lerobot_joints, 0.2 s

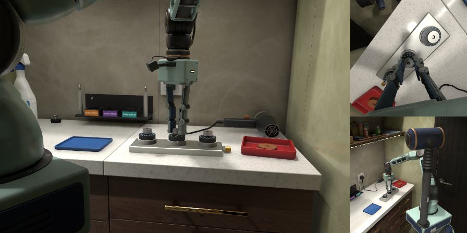R joints 30 53 62 95 -51 66 -130, 544 92 931, -1 -1 -100, 6 100 -1, 25. Torso joints 359. Base. Camera -93 -360 1107, 80 57 -19, 59 -81 2
{"j1.pos": 30.0, "j2.pos": 52.9, "j3.pos": 62.3, "j4.pos": 94.7, "j5.pos": -51.1, "j6.pos": 66.1, "j7.pos": -130.4, "grip.pos": 18, "t1.pos": 358.5, "forward.pos": 0.0, "left.pos": 0.0, "turn_left.pos": 0.0}

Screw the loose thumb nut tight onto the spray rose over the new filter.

{"j1.pos": 29.9, "j2.pos": 53.3, "j3.pos": 62.2, "j4.pos": 94.3, "j5.pos": -51.5, "j6.pos": 66.1, "j7.pos": -131.6, "grip.pos": 15, "t1.pos": 358.4, "forward.pos": 0.0, "left.pos": 0.0, "turn_left.pos": 0.0}
